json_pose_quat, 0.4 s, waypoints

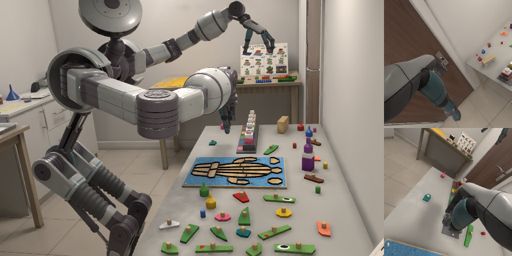R 588 39 105, -1 -1 -100, 10 99 -1, 4, tips 21 40 153, 24 74 155, 9 55 80. L 698 636 356, 0 0 -100, -96 30 0, 119, tips 22 14 152, 30 -130 154, 6 -130 154. Base. Camera 766 -1417 557, -21 93 -29, 98 20 -8
{"right": {"position": [0.588, 0.039, 0.105], "rotation": [0.003, -0.052, -0.999, 0.003], "gripper": 0.004, "thumb": [0.021, 0.040, 0.153], "index": [0.024, 0.074, 0.155], "middle": [0.009, 0.055, 0.080]}, "left": {"position": [0.698, 0.636, 0.356], "rotation": [0.002, -0.594, 0.805, 0.000], "gripper": 0.119, "thumb": [0.022, 0.014, 0.152], "index": [0.030, -0.130, 0.154], "middle": [0.006, -0.130, 0.154]}, "base": [0.000, 0.000, 0.000]}

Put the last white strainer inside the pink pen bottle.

{"right": {"position": [0.666, 0.055, 0.130], "rotation": [-0.005, -0.165, -0.986, 0.004], "gripper": 0.000, "thumb": [0.023, 0.051, 0.150], "index": [0.026, 0.064, 0.152], "middle": [0.009, 0.055, 0.079]}, "left": {"position": [0.698, 0.636, 0.355]}}
